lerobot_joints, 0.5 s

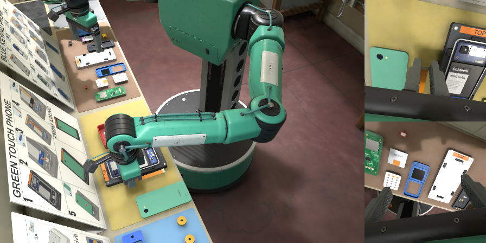R joints 83 53 -56 125 -77 115 -106, 437 -245 947, 0 0 -100, 0 -100 0, 110. L joints 88 31 -80 72 86 -99 11, 716 215 850, -1 0 -100, -50 -87 0, 15. Torso joints 455. Base. Camera 1032 636 1680, -52 -40 -75, -61 79 1
{"right_j1.pos": 82.7, "right_j2.pos": 53.0, "right_j3.pos": -55.9, "right_j4.pos": 125.5, "right_j5.pos": -76.6, "right_j6.pos": 115.3, "right_j7.pos": -105.8, "right_grip.pos": 100, "left_j1.pos": 88.2, "left_j2.pos": 31.0, "left_j3.pos": -79.5, "left_j4.pos": 72.3, "left_j5.pos": 85.6, "left_j6.pos": -98.6, "left_j7.pos": 10.9, "left_grip.pos": 13, "t1.pos": 454.8, "forward.pos": 0.0, "left.pos": 0.0, "turn_left.pos": 0.0}

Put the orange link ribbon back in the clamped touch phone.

{"right_j1.pos": 82.7, "right_j2.pos": 53.0, "right_j3.pos": -55.9, "right_j4.pos": 125.5, "right_j5.pos": -76.6, "right_j6.pos": 115.3, "right_j7.pos": -105.9, "right_grip.pos": 100, "left_j1.pos": 88.4, "left_j2.pos": 29.0, "left_j3.pos": -78.9, "left_j4.pos": 74.5, "left_j5.pos": 86.0, "left_j6.pos": -99.7, "left_j7.pos": 14.8, "left_grip.pos": 12, "t1.pos": 454.7, "forward.pos": 0.0, "left.pos": 0.0, "turn_left.pos": 0.0}
